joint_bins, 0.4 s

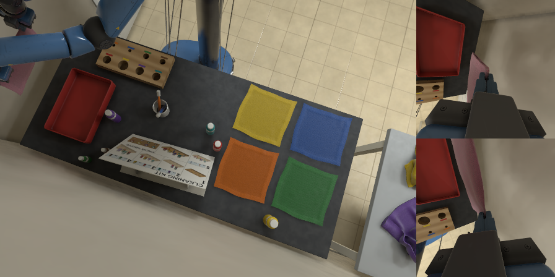R joints -36 43 79 -30 -109 -30, 624 49 402, 40 -30 -87, 69 -52 50, 4. L joints 6 45 74 20 -96 53, 744 207 401, 40 -30 -87, 70 -52 50, 6. Torso joints 841. Base. Camera 223 813 1188, -7 -16 -98, -92 39 0

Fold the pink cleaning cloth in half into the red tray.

128 128 128 128 128 128 4 128 128 129 128 128 128 20 100 128 128 128
